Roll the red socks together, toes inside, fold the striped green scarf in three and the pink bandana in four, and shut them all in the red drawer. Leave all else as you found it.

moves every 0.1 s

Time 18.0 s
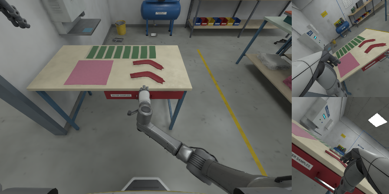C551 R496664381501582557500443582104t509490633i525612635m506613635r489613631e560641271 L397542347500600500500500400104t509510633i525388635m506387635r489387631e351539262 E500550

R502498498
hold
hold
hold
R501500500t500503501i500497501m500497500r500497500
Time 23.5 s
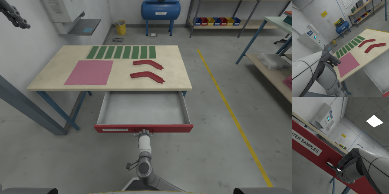C551 R496693322500582558500442582005t518548632i527569636m507570637r489569632e571648227 L397542347500600500500500400104t509510633i525388635m506387635r489387631e351539262 E500550

R501501478t503530483
R500502487t503530483
Rt503530483
Rt503530483
Rt503530483
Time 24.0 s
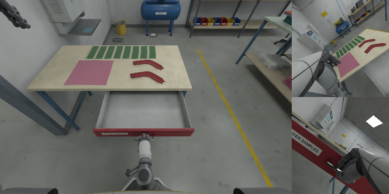C551 R496693315500582558500442582005t518548632i527569636m507570637r489569632e572648224 L397542347500600499500499400104t509510633i525388635m506387635r489387631e351539262 E500550

Rt502523488i496479492m499488495r500494498 Lt500498500i500502500m500502500r500502500
R501501496t501508497i498493498m500496499r500498499 L502502499500501500500t501495501i500505501m500505500r500505500
Rt500499500i501500500m500501500r500501500 L504506500500502500500t501492500i500508500m500508500r500508500
R501500496i501500500 L507511502500504500500t501491500i500509500m500510500r500510500
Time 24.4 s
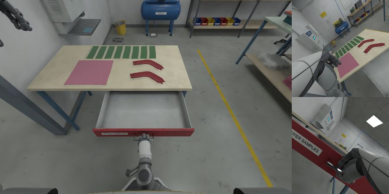C551 R497693315500582558500442582009t518547633i527572637m507572637r489571632e572648224 L398544347500600499498499400092t510503634i525395636m506394635r489393631e351540263 E500550

Rt500499500i500500499 L509516504500506500500t502490500i500510500m500511500r500511500
Rt500499500i499499499m500499499r500500499 L510522505500508500500t502490500i500510500m500511500r500511500
R500499497t499497500i499501499m500501499r500502500 L511526506500510500500t502489500i500511500m500511500r500511500
R500496495t498489501i499503500m500504499r500505499 L512527507501510500500t502489500i500511500m500511500r500511500
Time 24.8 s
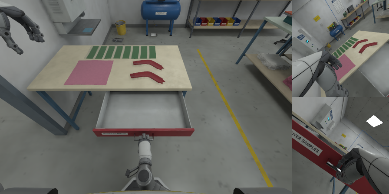C551 R497692314500582557500443582013t518545633i526574636m507574637r489573632e572648223 L402555351500600499484499401066t512490634i525409635m506408635r489408631e351546264 E500550

R501492494t497483501i499506499m500507498r500508499 L513527507501510500500t502489500i500510500m500511500r500511500
R502483493t497482501i499508499m500509498r500509499 L514529507500511500500t502489500i500510500m500511500r500511500
R503475494500499500500t497483500i499508499m500509499r500509500 L514531508500511500500t502490500i500511500m500511500r500511500
R505466499500497500500t498487500i499507500m500507500r500508500 L515533508500511500500t501492500i500505500m500505500r500505500
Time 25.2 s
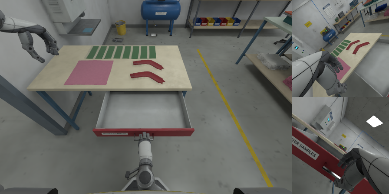C551 R497684312499582557499443582044t514524634i525583635m507585635r489584631e573647220 L407568355500600499468499405039t514477634i525422636m506422635r489422631e352555267 E500550

R508459505500495500500i500503500r500504500e513498499 L515533508501512500500t500498500i500505500m500505500r500505500
R514459512498494500500i500500501m500500501r500501500e517498506 L515534509501512500500t500498500i500503500
R520462518497494499500i500499500m500498500r500498500e520498512 L515534509500512500500t500499500m500501500
R528468520495494499500i500499500m500497500e525496516 L515533509500512500500t501487498i499508498m500504499
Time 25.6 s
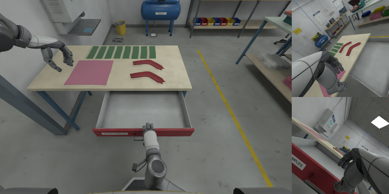C551 R504667318495585553491447584050t513518634i525584636m507585635r489586631e581646221 L413584359500600499451499413033t515474634i525425636m506425635r489425631e354566271 E500550

R536474520494493498500r500498500e532493519 L515534509500512500500t500499500i500501500m500501500
R542479519493493497500e540489523 L515533509501512500500t500496499i500502499m500502499
R546483517491494497500e546485527 L515533508501512500500t499505501i501496501m500498500
R548484517490494497500e550479530 L515533508501512500500
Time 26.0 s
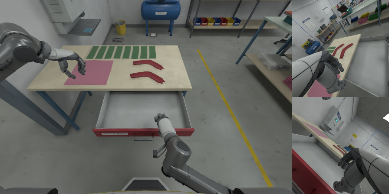C551 R520659325493590543481457588050t513518634i525584636m507584635r489584631e599641231 L419597363500600500437500422027t515470633i525428635m506427635r489425631e358576274 E500550

R547484518491494497500e551473532 L514533509500512500500
R547483518491493497500 L514532509500511500500
R548483517490493497500 L514532509501511500500
R548484517490494497500 L515533508501512500500
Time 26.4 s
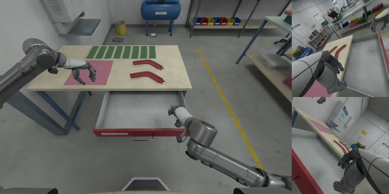C551 R540653332493596528469471591049t513518634i525584636m507584635r489584631e622626243 L424612367500600500425500434031t515473634i525425636m506425635r489425631e362584279 E500550

R547484517490494496500 L515533508500512500500
R547484517490493496500e545439525 L514533508500512500500
R547484518490493497500e541434522 L513533509501512500500
R545484517491494497500e533436519 L513531508501511500500
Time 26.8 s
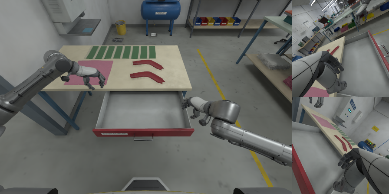C551 R564645340497599511457489590049t513518634i525584636m507584635r489584631e642600253 L431630372500600500412500452031t515473634i525425636m506425635r489425631e369591284 E500550

R542485516491495497500e525441516 L512529507500510500500
R536487513492495498500 L510525506500509500500
R529490510494496499500 L508520505501507500500
R516494504497498499500 L504510502501504500500
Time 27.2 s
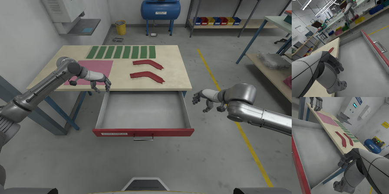C551 R578641345499600501451499587049t513518634i525584636m507584635r489584631e650578258 L435640375500600500407500463031t515473634i525425636m506425635r489425631e375596288 E500550

R504497500 L501502499
hold
R499499499
hold
hold
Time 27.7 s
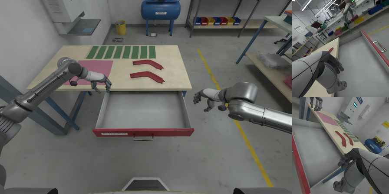C551 R579640346500600501451499587049t513518634i525584636m507584635r489584631e650576258 L435640375500600500407500463031t515473634i525425636m506425635r489425631e375596288 E500550

R499500499
R498501499 L499498499
hold
hold
hold
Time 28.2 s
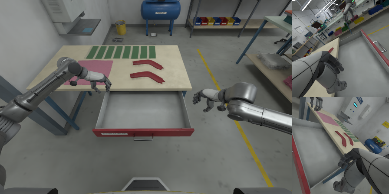C551 R578641346500600501451499587049t513518634i525584636m507584635r489584631e650577259 L435640375500600500407500463031t515473634i525425636m506425635r489425631e375596288 E500550

Le507509501
Le515521500
Le521528499
Le525529500
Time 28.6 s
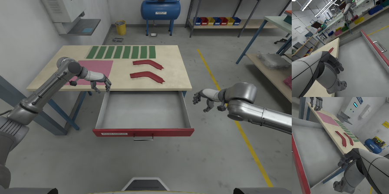C551 R578641346500600501451499587049t513518634i525584636m507584635r489584631e650577259 L435640375501600500407501463031t515473634i525425636m506425635r489425631e380604288 E500550

Le526526501
Le518516502
L500499499500500501500
hold
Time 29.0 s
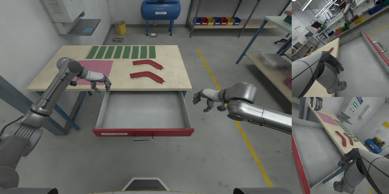C551 R578641346500600501451499587049t513518634i525584636m507584635r489584631e650577258 L435640375500600500407500463031t515473634i525425636m506425635r489425631e387611287 E500550

hold
hold
B502500500
B506499501
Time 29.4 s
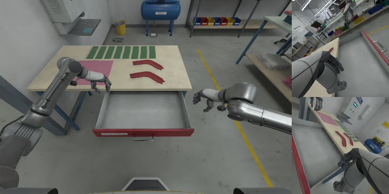C551 R578641346500600501451499587049t513518634i525584636m507584635r489584631e650577259 L435640375500600500407500463031t515473634i525425636m506425635r489425631e387611288 E500550

B513497502
L500501500 B520496503
B527495504
B533494504
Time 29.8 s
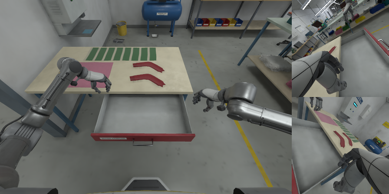C551 R578641346500600501451499587049t513518634i525584636m507584635r489584631e650578257 L435640375500600500407500463031t515473634i525425636m506425635r489425631e387611287 E500550

B538493505
B542493506
B547492507
B550491507
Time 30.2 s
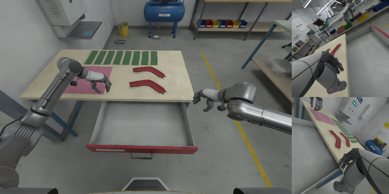C551 R578641346500600501451499587049t513518634i525584636m507584635r489584631e650577256 L435640375500600500407500463031t515473634i525425636m506425635r489425631e387611286 E500550

B553491508
B555490508
B556490508
B556490508
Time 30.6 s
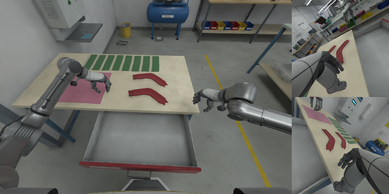C551 R578641346500600501451499587049t513518634i525584636m507584635r489584631e650577258 L435640375500600500407500463031t515473634i525425636m506425635r489425631e387611287 E500550

B556490508
B554490507
B551491507
B548492507
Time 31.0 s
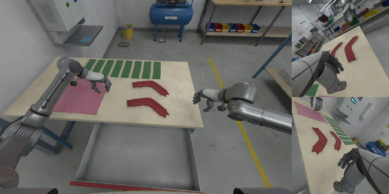C551 R578641345500600500451499587049t513518634i525584636m507584635r489584631e650577258 L435640374500600500407500463031t515473634i525425636m506425635r489425631e386611287 E500550

R499498498500500500500 B544493506
B539493505
B534494505
B528495505
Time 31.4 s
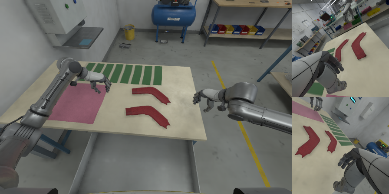C551 R578641345500600500451500587049t513518634i525584636m507584635r489584631e650577258 L435640374500600500407500463031t515473634i525425636m506425635r489425631e386611286 E500550

B522496503
B515497502
B508498501
hold
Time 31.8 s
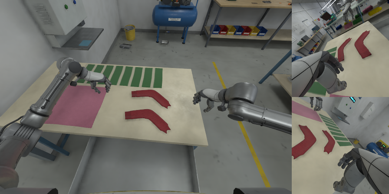C551 R578641345500600500451500587049t513518634i525584636m507584635r489584631e650577257 L435640374500600500407500463031t515473634i525425636m506425635r489425631e386611286 E500550

hold
hold
hold
hold
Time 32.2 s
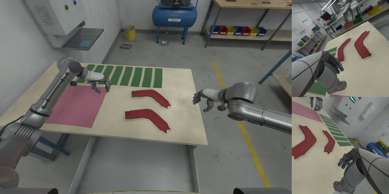C551 R578641346500600500451500587049t513518634i525584636m507584635r489584631e650577259 L435640375500600500407500463031t515473634i525425636m506425635r489425631e387611287 E500550

hold
hold
hold
R495501501i500498500m500499500r500499500 L505501501500501500500
